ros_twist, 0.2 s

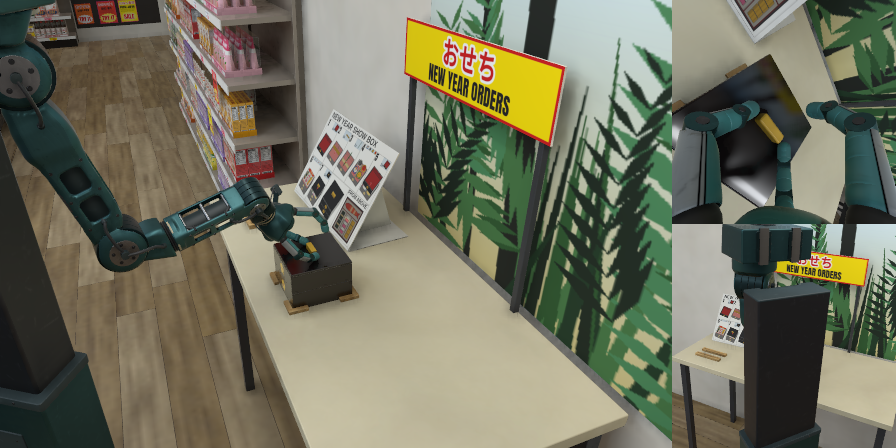R 459 -341 132, 44 -62 -65, -52 -77 38, 63, tips 0 -42 153, 33 19 152, -34 20 153. Base. Camera -607 -672 810, 84 22 -49, 24 -97 -2

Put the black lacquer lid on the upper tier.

twist: {linear: {x: -0.002, y: -0.002, z: 0.092}, angular: {x: 0.00, y: 0.00, z: 0.00}}
gripper: {position: 0.065}
thumb: {thumb_x: 0.000, thumb_y: 0.006, thumb_z: -0.001}
index: {index_x: 0.000, index_y: 0.000, index_z: 0.000}
middle: {middle_x: 0.000, middle_y: 0.000, middle_z: 0.000}
cmd_vel: {linear: {x: 0.000, y: 0.000}, angular: {z: 0.00}}
